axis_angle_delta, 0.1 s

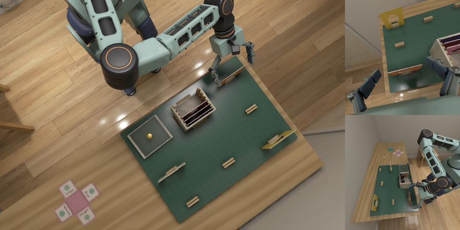R 549 167 129, 60 -10 -79, -16 -99 0, 138. Base. Camera 597 -192 1070, -10 9 -99, 69 73 0

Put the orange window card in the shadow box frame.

position: 0.0 0.0 -0.8; rotation: 0.71 -0.52 0.47 0.2
base: 0.0 0.0 0.0
